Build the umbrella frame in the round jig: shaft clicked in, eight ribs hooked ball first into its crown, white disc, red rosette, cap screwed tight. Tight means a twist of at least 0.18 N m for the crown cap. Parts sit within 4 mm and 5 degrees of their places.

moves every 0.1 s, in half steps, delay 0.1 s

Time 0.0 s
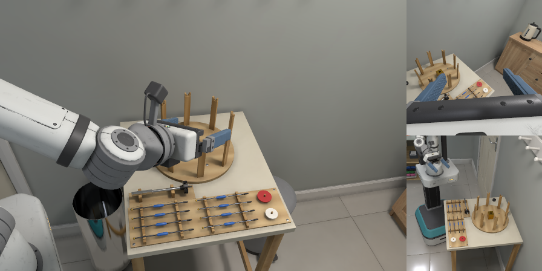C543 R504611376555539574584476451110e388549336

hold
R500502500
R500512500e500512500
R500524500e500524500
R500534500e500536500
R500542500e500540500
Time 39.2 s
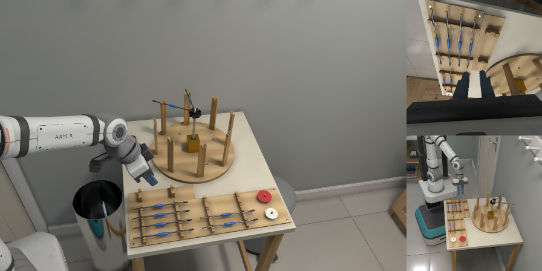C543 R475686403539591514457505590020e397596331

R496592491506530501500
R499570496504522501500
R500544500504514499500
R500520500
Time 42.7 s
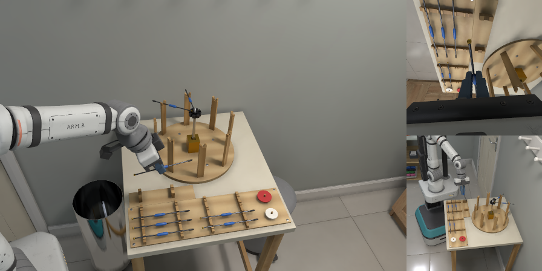C543 R482678410537592515459501591007e401596336

R540456587498478501500
R543470591500478502500
R542480593500480502500
R544488596498482500500
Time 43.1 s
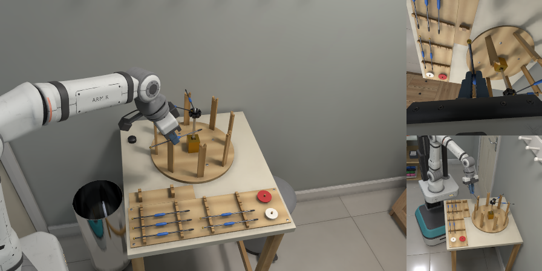C543 R490668428532593519445502583007e411598348

R543494598498482500500
R544500596500484500500
R544502596500484500500
R544502596500482500500
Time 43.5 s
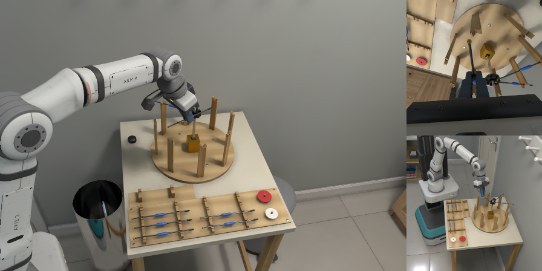C543 R500666449529593521434503575007e424604365

R544502596500482500500
R544504596498482500500
R542504593498482500500
R535506581500484500500
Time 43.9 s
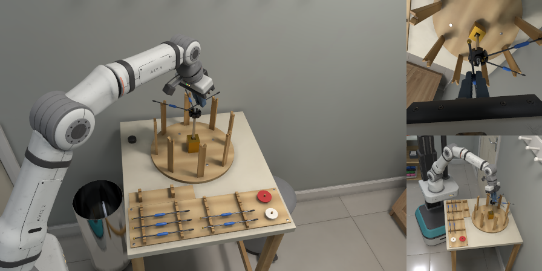C543 R509667469525594523425504566007e437617383

R529508563500488500500
R517514537500490498500
R508522518500490498500
R501522504500494500500
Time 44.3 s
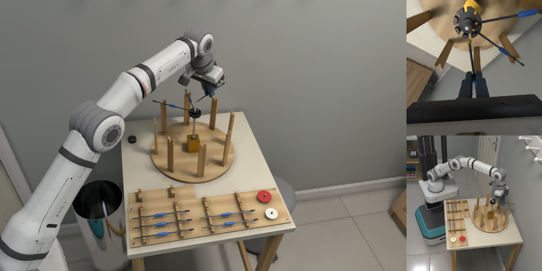C543 R516670483523594525418505558007e447632397

R500526500500496500500
R500518498
hold
R500500500
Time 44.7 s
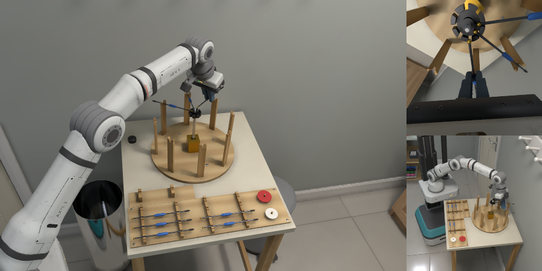C543 R516674484522594526416505554007e447632396

hold
hold
R499508498
R497516495498500501500
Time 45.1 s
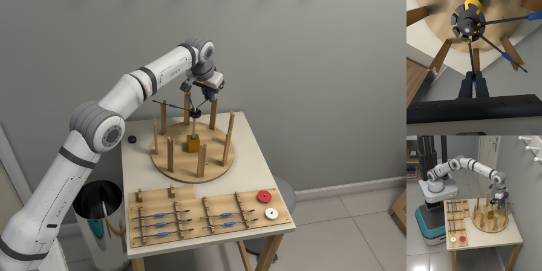C543 R516674484522594526416505555007e447632396

R497518497497500503500
R498518500495500503500
R499514498493500504500
R499510498490500506500
